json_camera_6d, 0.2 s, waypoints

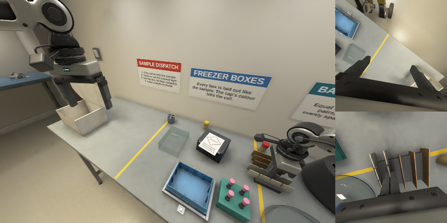R 401 240 440, 0 84 55, 52 -47 71, 1. L -240 -25 348, 0 84 55, -99 -7 10, 110. Base. Camera 481, 0 -84 -55
{"right": {"position": [0.401, 0.240, 0.440], "rotation": [-0.854, -0.285, 0.436, 0.521, -0.467, 0.715], "gripper": 0.001}, "left": {"position": [-0.240, -0.025, 0.348], "rotation": [-0.122, 0.545, -0.830, -0.993, -0.065, 0.103], "gripper": 0.110}, "base": [0.000, 0.000, 0.000]}

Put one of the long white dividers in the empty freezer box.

{"right": {"position": [0.400, 0.220, 0.426], "rotation": [-0.856, -0.284, 0.433, 0.518, -0.469, 0.716], "gripper": 0.000}, "left": {"position": [-0.240, -0.026, 0.348], "rotation": [-0.122, 0.545, -0.829, -0.993, -0.065, 0.103], "gripper": 0.110}, "base": [0.000, 0.000, 0.000]}
